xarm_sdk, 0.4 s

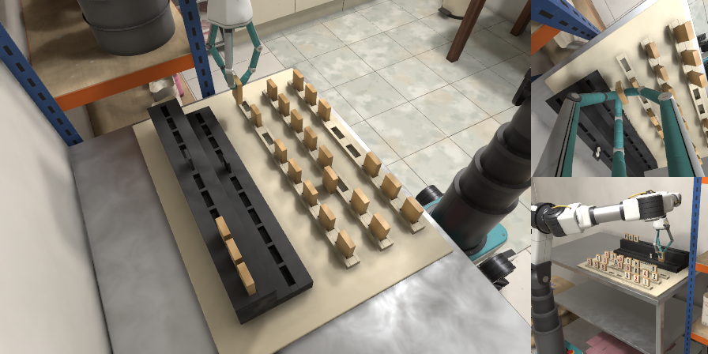R 549 -375 957, 7 0 -100, -49 87 -3, 6, tips 0 -7 197, 14 8 199, -4 0 198. Base. Camera 749 209 1457, -23 -53 -81, -89 46 -5
arm.set_servo_cartesian([549.4, -375.0, 957.2, -178.0, 3.8, -150.5])
arm.set_gripper_position(28)
arm.move_thumb(0.0, -7.3, 197.4)
arm.move_index(14.3, 7.7, 199.2)
arm.move_middle(-4.4, 0.1, 198.1)
base.move(0.0, 0.0, 0.0)

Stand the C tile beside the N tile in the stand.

arm.set_servo_cartesian([614.1, -268.4, 980.8, -178.5, 3.9, -150.5])
arm.set_gripper_position(0)
arm.move_thumb(0.0, 2.4, 194.5)
arm.move_index(-3.3, -2.3, 192.8)
arm.move_middle(11.6, -4.9, 192.1)
base.move(-0.1, 0.0, 0.0)
